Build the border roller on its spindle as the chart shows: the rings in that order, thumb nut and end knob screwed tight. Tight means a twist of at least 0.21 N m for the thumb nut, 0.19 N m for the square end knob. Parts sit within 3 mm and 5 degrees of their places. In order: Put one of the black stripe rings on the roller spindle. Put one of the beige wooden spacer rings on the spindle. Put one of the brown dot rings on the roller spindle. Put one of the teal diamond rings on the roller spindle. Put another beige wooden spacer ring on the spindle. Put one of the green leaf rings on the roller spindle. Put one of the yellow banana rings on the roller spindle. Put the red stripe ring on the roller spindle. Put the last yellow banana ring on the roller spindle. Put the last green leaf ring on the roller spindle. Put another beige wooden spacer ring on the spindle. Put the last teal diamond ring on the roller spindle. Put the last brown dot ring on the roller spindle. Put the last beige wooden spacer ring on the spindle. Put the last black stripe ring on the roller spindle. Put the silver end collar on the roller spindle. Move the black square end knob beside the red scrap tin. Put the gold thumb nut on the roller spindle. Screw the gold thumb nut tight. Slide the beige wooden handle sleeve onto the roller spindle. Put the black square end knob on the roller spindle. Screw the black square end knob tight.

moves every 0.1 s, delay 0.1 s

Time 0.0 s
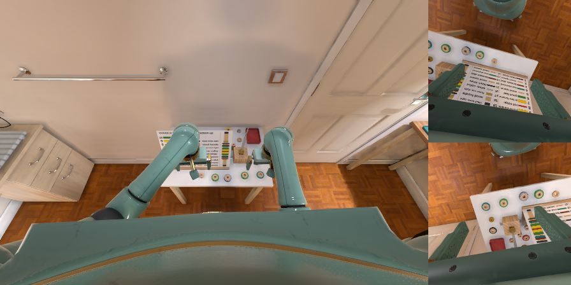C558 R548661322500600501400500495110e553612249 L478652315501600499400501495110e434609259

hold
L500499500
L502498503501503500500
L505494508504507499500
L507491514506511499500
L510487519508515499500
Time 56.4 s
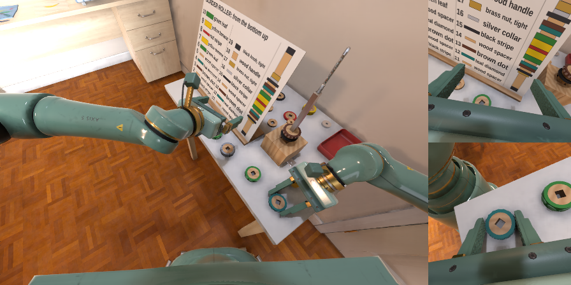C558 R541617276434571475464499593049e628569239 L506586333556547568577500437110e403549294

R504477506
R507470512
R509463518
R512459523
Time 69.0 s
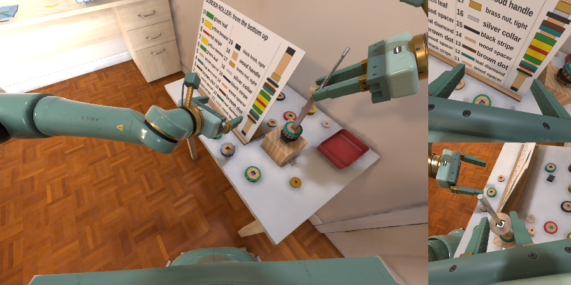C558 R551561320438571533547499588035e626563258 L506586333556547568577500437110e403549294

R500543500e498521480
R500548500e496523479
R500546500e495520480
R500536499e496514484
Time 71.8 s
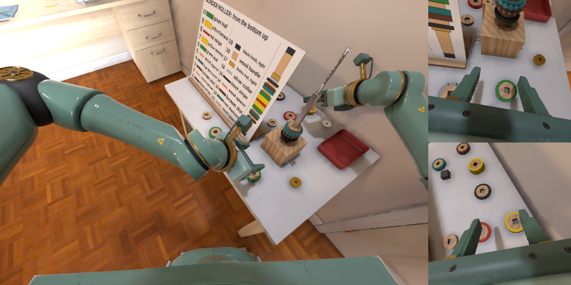C558 R587601363482571568597500526063e615582259 L528604300566569529540500408062e424546302

R508514507501506500500 L503512490499505501500
R503508502 L501507495
R500502500
hold
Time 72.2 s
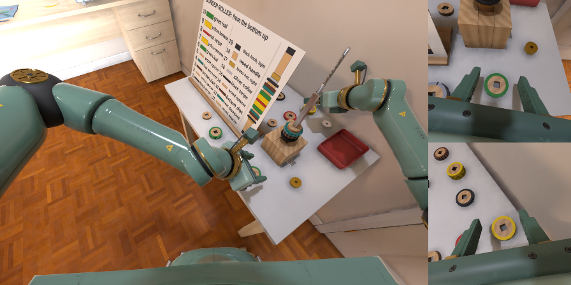C558 R590606366487570570598500518063e613584259 L530608297567571524534499406062e426548302

hold
L501508499
L501517499
L501521499
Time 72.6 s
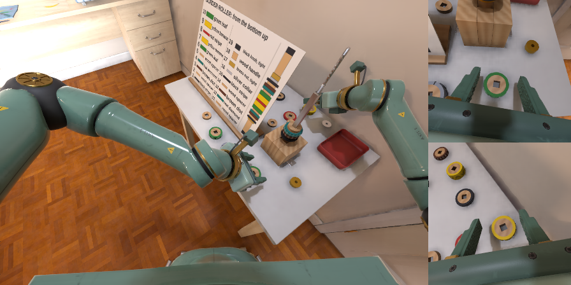C558 R590606366487570570598500518063e613584259 L530613296567571523534499406062e426551301

L500520499
L500514499
L500508500
hold
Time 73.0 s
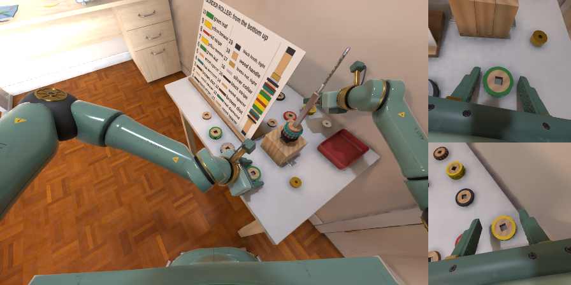C558 R590606366487570570598500518063e613584259 L530618296567570524534499406062e426556300

hold
L500500500500500500460
L500500499500500500460
L500500499500500500460
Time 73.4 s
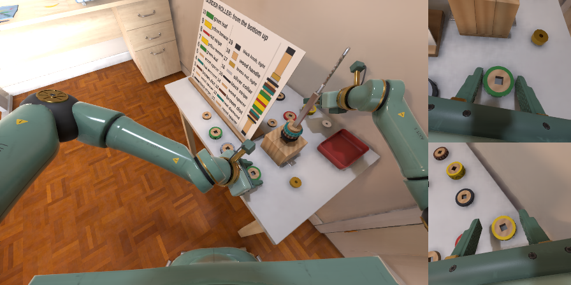C558 R590606366487570570598500518063e613584259 L530618297567570524534500406048e426556300

L500500499500500500490
L500500499500500500490
L500497499500500500490
L500492500
L502482501
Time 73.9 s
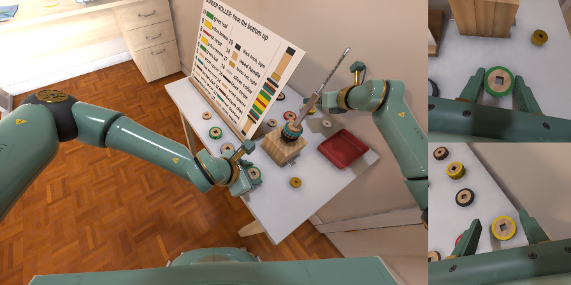C558 R590606366487570570598500518063e613584259 L530617296567570524534499406048e426555300

L503474503500499500500
L507465507500497501500
L510458510500496500500
L511452512500495500500e510464505
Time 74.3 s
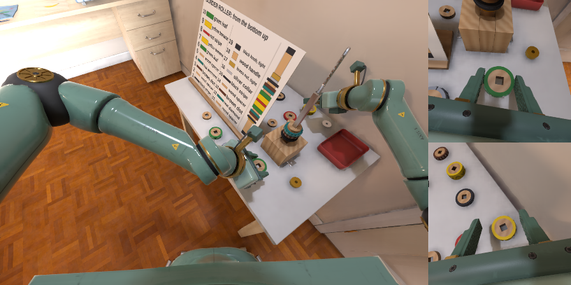C558 R590606366487570570598500518063e613584259 L533603299566571526537499407048e429543303

L512449514500494500500
L512448516500495500500
L511447516500495500500
L507447517501496500500
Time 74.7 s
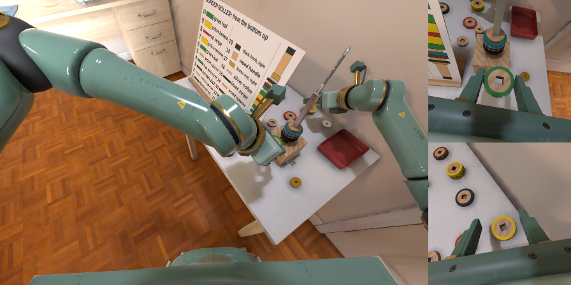C558 R590606366487570570598500518063e613584259 L538578307563571532545499411048e433525303

L505447516501497500500
L504446516500498500500
L503446515500498500500e499470491
L503446514e498474491
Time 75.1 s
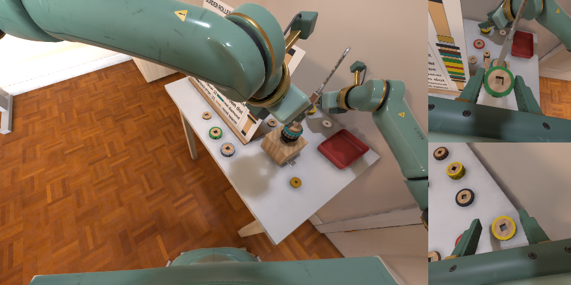C558 R590606366487570570598500518063e613583259 L540555314562571534548500412048e433508299

L504446514
L510447512
L517450510
L524462506
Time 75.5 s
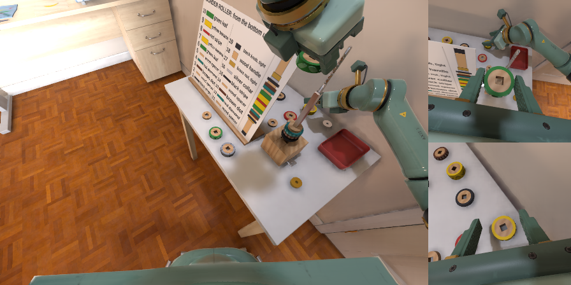C558 R590606366487570570598500518063e613583259 L545533319561571534548500412048e437499295

L528475502
L523490500501499499500
L515501500
L507504500
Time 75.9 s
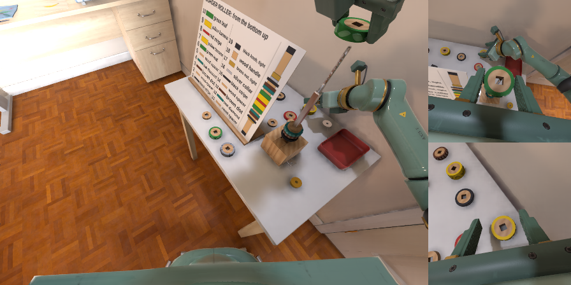C558 R590606366487570570598500518063e613583259 L554530319561571534549500413048e447497294

L502502499500500500500
hold
hold
hold
L502505499e503498499
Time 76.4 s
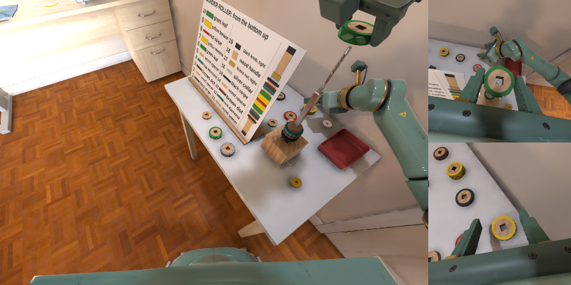C558 R590606366487570570598500518063e613583259 L554531319561571534549500413048e448497294

L504509499
L503510499
L501512499
L500522499
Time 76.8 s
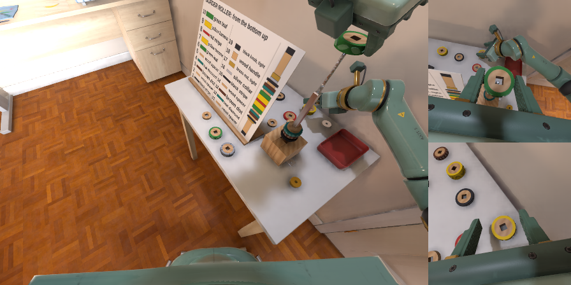C558 R590606366487570570598500518063e613584259 L555536319561571534549500413048e449499295

L500535499
L500542499
L499541500500499500500
L499532499
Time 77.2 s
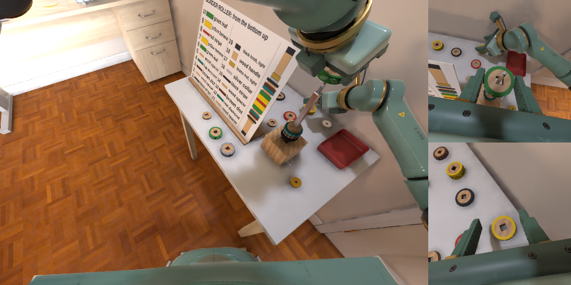C558 R590606366487570570598500518063e613584259 L555554319561571535550500413048e449506298

L500522499500500500500e502509503
L500518499e500506502
L499520499
L499530499
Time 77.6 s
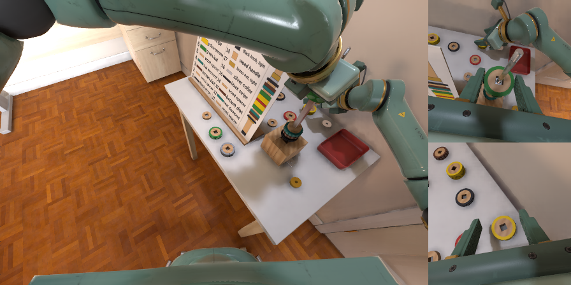C558 R590606366487570570598500518063e613584259 L555563319561571535549500413048e449510299

L500540499
L500545500
L500544500
L500534499
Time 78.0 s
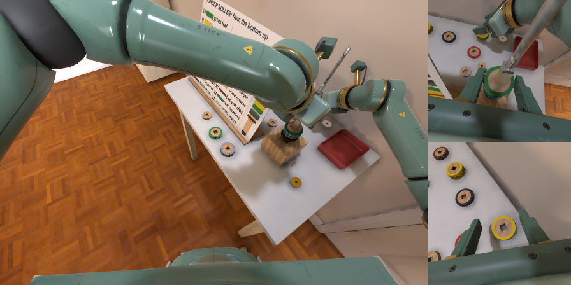C558 R590606366487570570598500518063e613583259 L556582319561571535549500413048e451522302

L499523499
L499511499
L500503499
hold
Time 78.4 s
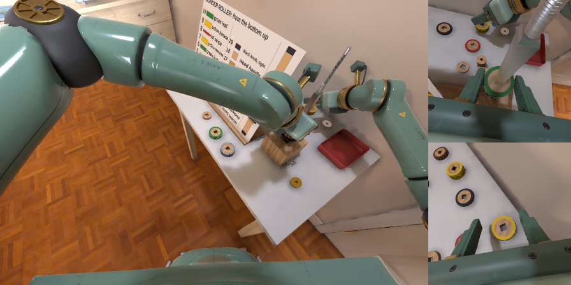C558 R590606366487570570598500518063e613584259 L555586319562571535550500413048e451526302

hold
L500500499500500500514
L499500499
L494497497
L486494493
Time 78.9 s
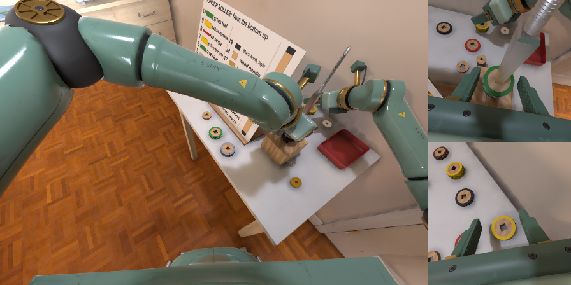C558 R590606366487570570598500518063e613584259 L554585318562571535550500413062e450526302

L476494490500501500500
L468497490
L460505494499501500500
L455513500499502500500
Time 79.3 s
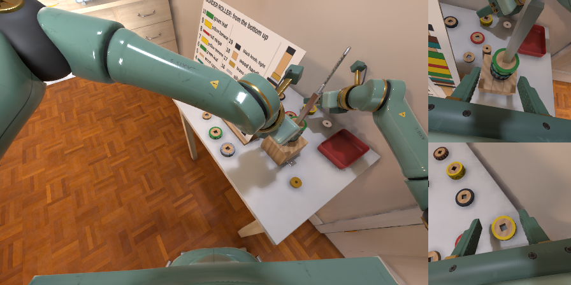C558 R590606366487570570598500518063e613584259 L539586315562570534548500412062e437525303

L455517509
L456518517500501501500
L458517523500501501500
L459517525
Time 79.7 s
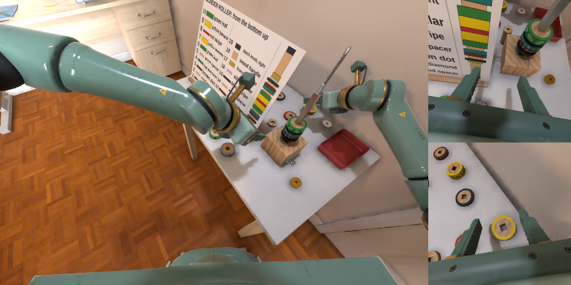C558 R590606366487570570598500518063e613584259 L522592322562571533547500412062e419528301

L461519525
L463522524500501500500
L468522520
L474520516
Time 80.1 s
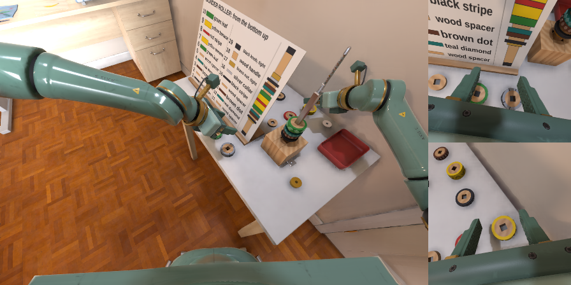C558 R590606366487570570598500518063e613584259 L507602332563571532546500411062e408530298

L483517510
L490514505
L496508502
hold
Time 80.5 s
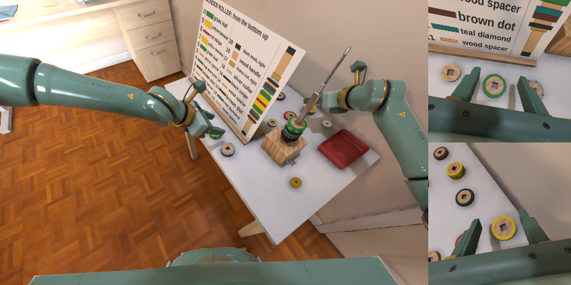C558 R590606366487570570598500518063e613584259 L502608335563571532546500411062e406533297

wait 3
L500499499
L500498499
hold
hold
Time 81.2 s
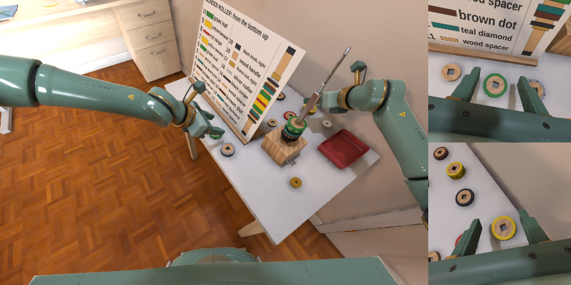C558 R590606366487570570598500518063e613584259 L502607335563571532546500411062e406533297

hold
R500509500
R500519500
R500523499
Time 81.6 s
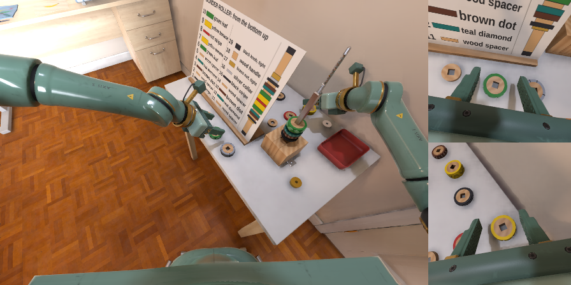C558 R590612366487570570598500518063e612585258 L502607335563571532546500411062e406533297

R500520499
R500515499
R500508500
R500503500
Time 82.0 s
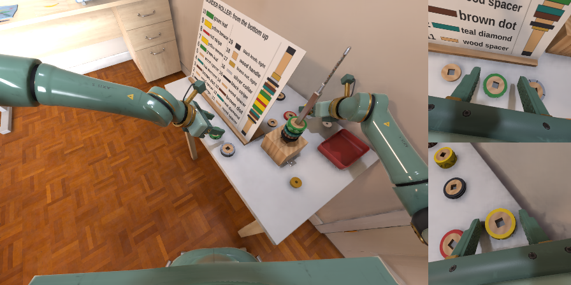C558 R590617366487570570598500518063e610588257 L502607335563571532546500411062e406533297

hold
hold
R500499499501500500460
R500499499501500500460
R500499500500500500460
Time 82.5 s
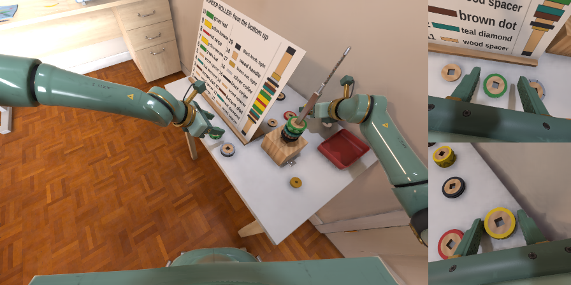C558 R590617366487570570598500518049e610588256 L502607335563571532546500411062e406533297

R500500500500500500490
R500499500500500500490
R500496499500500500490
R499492498500499500500
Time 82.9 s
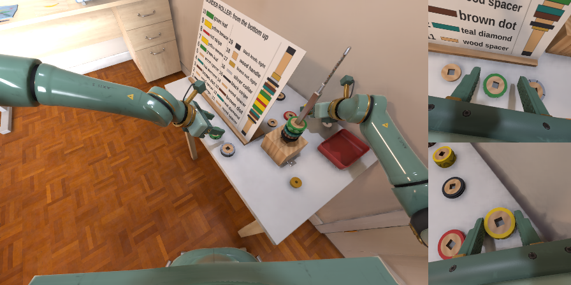C558 R590617366487570570598500518049e610588257 L502607335563571532546500411062e406533297

R496484496500497500500e503495500
R492476494500494500500e507492500
R487469490500490500500
R483466487500486500500 L500500499
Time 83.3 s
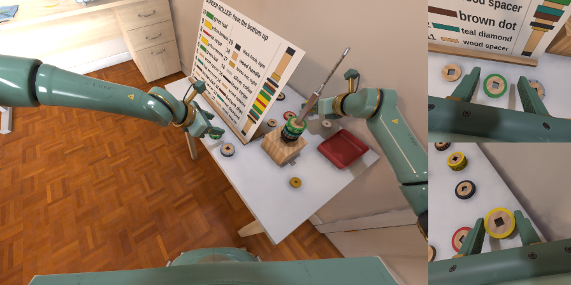C558 R587608364481570569596499527049e613584256 L502608335563571532546500411062e406533297

R480463484500483500500
R478463482500481500500
R478464482500480500500
R478465482500480501500
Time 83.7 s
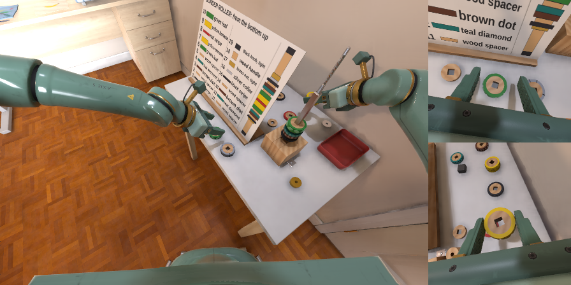C558 R578593356465570562586498551049e620575257 L502608335563571532546500411062e406533297

R479465482499481501500
R479465482500481500500e505484509
R479464483500480500500e503485511
R480463483500480501500e502484514
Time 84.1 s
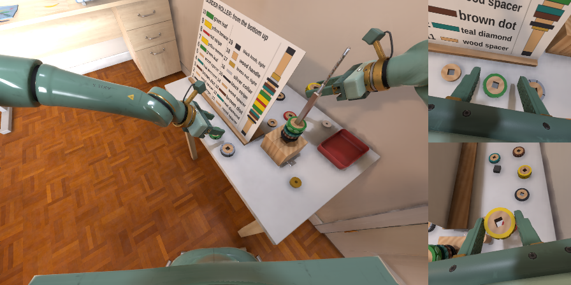C558 R568576348447571547566499575049e623568260 L502608335563571532546500411062e406533297

R481462483500481501500
R481460484500481500500
R483456485500480500500
R485453487499480501500
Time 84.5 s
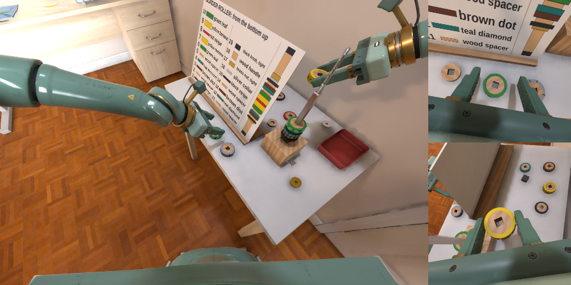C558 R561559341436571530542499591049e623560268 L502608335563571532546500411062e406533297

R486449488500481501500
R488447489500481500500
R491449488500481500500
R493454487500482500500
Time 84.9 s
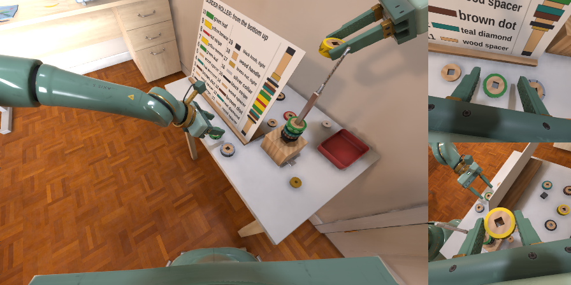C558 R557540337431571513518499598049e619547280 L502608335563571532546500411062e407533297

R495464484500482500500
R494474481500481500500
R494483478500481501500
R494490476500482500500
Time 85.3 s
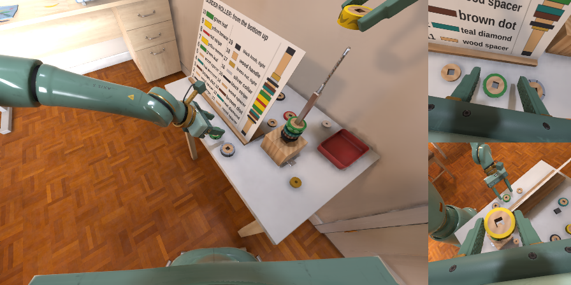C558 R554528329430571494490499599049e616537284 L502608335563571532546500411062e407533297

R494497477500484500500e497498503
R495501480500486500500e498502502
R496506485500490500500
R498507490499494500500
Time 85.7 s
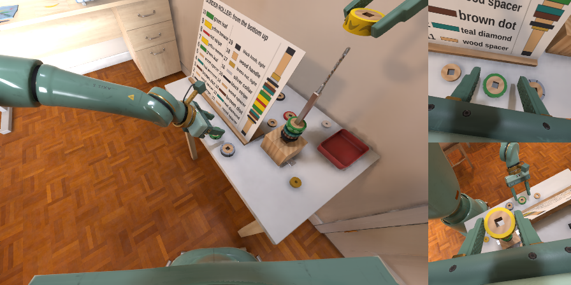C558 R552528321433571480470499595049e616537285 L502608335563571532546500411062e406533297

R499505495
R500501498500499500500
hold
hold
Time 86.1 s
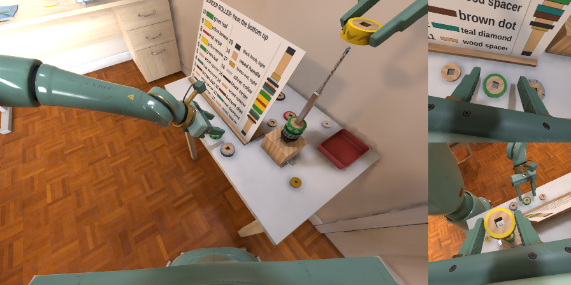C558 R552529320433571478467499595049e616538285 L502608335563571532546500411062e406533297

R498504498
R497509496
R498510497
R499510499
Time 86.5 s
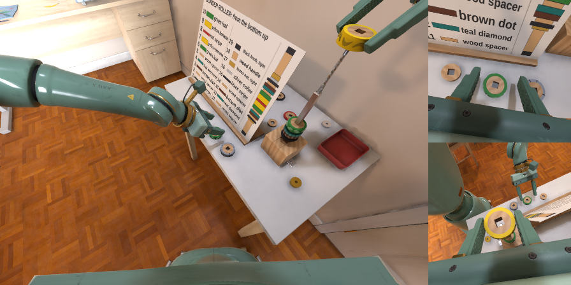C558 R551533319433571478468499595049e617540284 L502608335563571532546500411062e406533297

R500521499
R500533499
R501540500
R500540500
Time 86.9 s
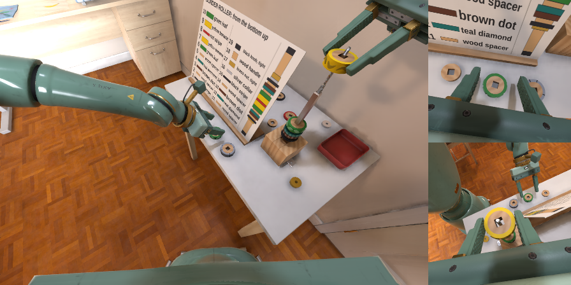C558 R551545319433571477467499595049e619547280 L502608335563571532546500411062e406533297

R500532499
R500523499
R500517499
R500517500
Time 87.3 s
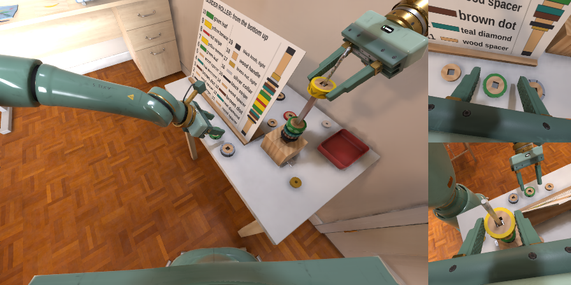C558 R551557319433571478467499595049e621552276 L502608335563571532546500411062e406533297

R500525500
R500535499e501516490
R500541499
R500541499
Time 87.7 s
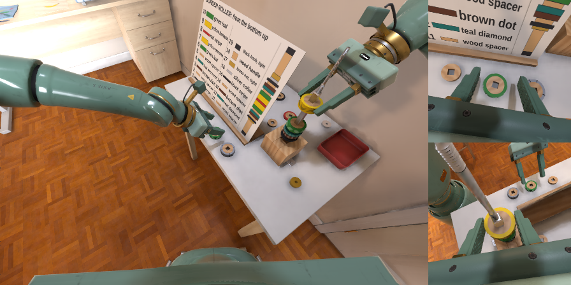C558 R551574319433571477467499594049e621558272 L502608335563571532546500411062e406533297

R500532500
R500521500
R500511499
hold
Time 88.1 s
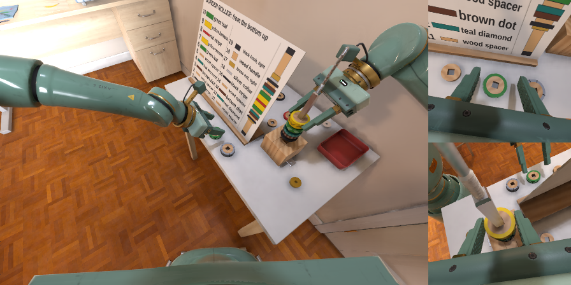C558 R551582319433571478467499595049e621561270 L502608335563571532546500411062e406533297

hold
hold
R500500500500500500514
hold
hold
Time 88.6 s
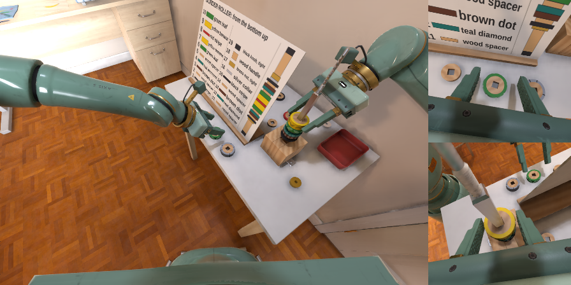C558 R551582319433571477467499595063e621561270 L502608335563571532546500411062e406533297

hold
R504497500
R510495502500501500500
R518496505500504500500
R525499507500508499500
